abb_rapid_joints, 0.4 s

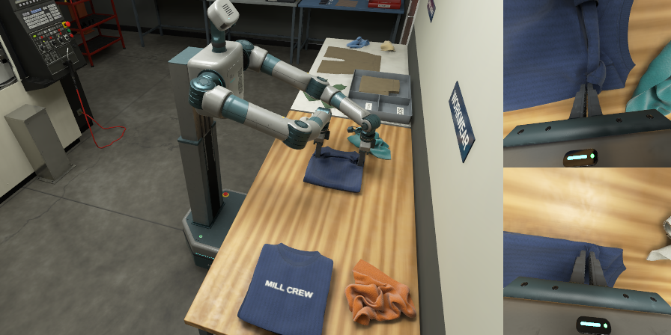R joints 75 5 -101 88 -104 72 -95, 546 103 849, 0 10 -99, -1 99 10, 9. L joints 71 4 -77 41 64 -86 37, 768 93 850, -1 10 -99, -1 99 10, 4. Torso joints 788. Base. Camera 710 -1369 1941, -27 72 -63, 94 34 -2
T_ROB_R: MoveAbsJ [75.3,5.3,-100.8,87.8,-104.0,71.8,-95.4], vmax, fine, tool0;
T_ROB_R: g_MoveTo 9.3;
T_ROB_L: MoveAbsJ [70.6,3.9,-77.3,40.6,64.2,-86.1,37.2], vmax, fine, tool0;
T_ROB_L: g_MoveTo 4.5;
Set_torso [787.9];
Set_base [0.0,0.0,0.0];

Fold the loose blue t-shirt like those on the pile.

T_ROB_R: MoveAbsJ [75.0,1.9,-100.5,84.4,-103.6,71.9,-95.5], vmax, fine, tool0;
T_ROB_R: g_MoveTo 8.8;
T_ROB_L: MoveAbsJ [70.0,8.0,-76.8,45.0,63.8,-86.4,37.2], vmax, fine, tool0;
T_ROB_L: g_MoveTo 8.5;
